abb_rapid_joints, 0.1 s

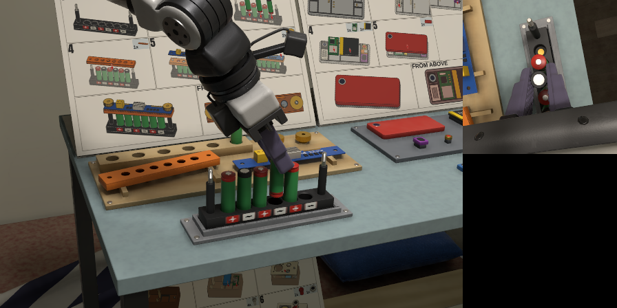R joints -53 104 93 121 106 66 -64, 759 -80 88, 49 -9 -87, -20 -98 -1, 17. Torso joints 616. Base. Camera 297 -695 438, 49 77 -41, 85 -53 1
MoveAbsJ [-52.5,104.3,92.6,121.1,106.1,65.7,-63.8], vmax, fine, tool0;
g_MoveTo 16.9;
Set_torso [616.5];
Set_base [0.0,0.0,0.0];

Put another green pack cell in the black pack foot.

MoveAbsJ [-52.6,103.9,93.1,121.5,106.9,65.5,-64.2], vmax, fine, tool0;
g_MoveTo 0.0;
Set_base [0.0,-0.1,0.0];
